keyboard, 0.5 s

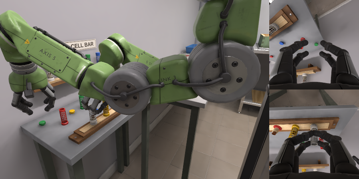R -153 295 532, -38 90 23, -54 -1 -84, 0, tips 18 -6 141, 18 4 141, -18 16 146, -18 -16 146. L -326 251 473, -16 94 30, -89 0 -46, 33, tips 19 24 146, 18 -24 146, -18 -24 146, -18 24 146. Base. Camera 1191, 0 38 92, 100 1 0

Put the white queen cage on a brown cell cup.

R> f4 s1 i1 z39 thumb 0 -25 9 index 0 33 13 middle 0 33 14 ring 0 -33 14 L> x1
